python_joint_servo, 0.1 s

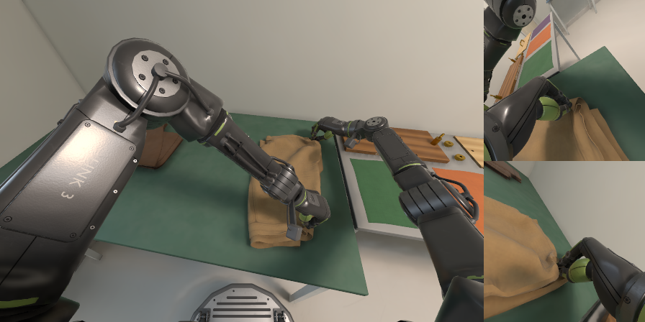R joints 59 34 -43 38 107 -51 -69, 688 -307 797, 29 25 -92, 69 61 39, 0, tips 13 39 125, 25 49 125, 5 53 126, -10 43 56, -22 42 51. L joints 111 -15 -133 97 65 -5 50, 323 -193 789, 1 -3 -100, -1 100 -3, 0, tips 16 -44 124, 23 -50 126, 8 -48 126, -13 -47 122, -28 -49 109. Torso joints 342. Base. Head 0 48. Camera 102 -4 1309, 67 0 -75, 0 -100 0
right.servo_j([1.024, 0.598, -0.751, 0.671, 1.867, -0.889, -1.210])
right.gripper.move(0.000)
right.move_thumb(0.013, 0.039, 0.125)
right.move_index(0.025, 0.049, 0.125)
right.move_middle(0.005, 0.053, 0.126)
right.move_ring(-0.010, 0.043, 0.056)
right.move_little(-0.022, 0.042, 0.051)
left.servo_j([1.930, -0.263, -2.325, 1.690, 1.131, -0.079, 0.879])
left.gripper.move(0.000)
left.move_thumb(0.016, -0.044, 0.124)
left.move_index(0.023, -0.050, 0.126)
left.move_middle(0.008, -0.048, 0.126)
left.move_ring(-0.013, -0.047, 0.122)
left.move_little(-0.028, -0.049, 0.109)
torso.move(0.342)
base.move(0.000, 0.000, 0.000)
head.move(-0.001, 0.839)

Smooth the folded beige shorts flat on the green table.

right.servo_j([1.019, 0.605, -0.751, 0.685, 1.865, -0.886, -1.201])
right.move_thumb(0.019, 0.074, 0.108)
right.move_index(0.019, 0.034, 0.118)
right.move_middle(0.005, 0.036, 0.116)
right.move_little(-0.021, 0.041, 0.051)
left.servo_j([1.860, -0.161, -2.229, 1.747, 1.112, -0.198, 0.802])
left.move_thumb(0.019, -0.074, 0.108)
left.move_index(0.019, -0.031, 0.117)
left.move_middle(0.005, -0.038, 0.121)
left.move_ring(-0.013, -0.048, 0.122)
torso.move(0.341)
